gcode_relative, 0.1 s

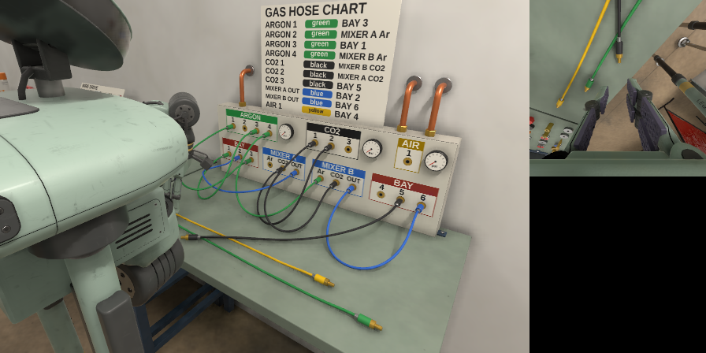R 437 188 117, -13 18 -97, -82 -58 0, 30. Base. Camera -12 -451 519, 73 55 -41, 60 -80 -1

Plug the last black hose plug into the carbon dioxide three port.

M100 (base) 6.0 -11.0 0.1
